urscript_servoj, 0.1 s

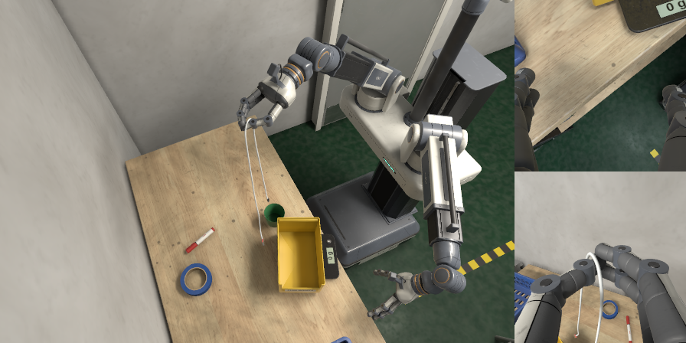R joints -23 130 221 0 -52 89, 720 121 656, 90 39 -20, 40 -92 2, 0, tips 0 -3 144, 12 3 146, -12 4 145. L joints 55 89 72 38 -84 -11, 466 509 94, 55 -27 -79, -63 -75 -19, 126, tips 0 76 145, 12 -74 147, -12 -74 146. Torso joints 683. Camera 872 612 1261, -17 -51 -85, -92 40 -5
servoj([-0.4098, 2.2712, 0.221, -0.0047, -0.9003, 1.5519]) # right
rq_move(255) # right
set_thumb([0.000, -0.003, 0.144]) # right
set_index([0.012, 0.003, 0.146]) # right
set_middle([-0.012, 0.004, 0.145]) # right
servoj([0.9643, 1.5617, 0.072, 0.6569, -1.4702, -0.1938]) # left
rq_move(0) # left
set_thumb([0.000, 0.076, 0.145]) # left
set_index([0.012, -0.074, 0.147]) # left
set_middle([-0.012, -0.074, 0.146]) # left
set_torso([0.683])

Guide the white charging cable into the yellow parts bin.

servoj([-0.4693, 2.2745, 0.226, -0.0074, -0.8760, 1.5721]) # right
set_thumb([0.000, 0.006, 0.140]) # right
set_index([0.012, -0.005, 0.142]) # right
set_middle([-0.012, -0.001, 0.143]) # right
set_index([0.012, -0.074, 0.146]) # left
set_middle([-0.012, -0.073, 0.147]) # left
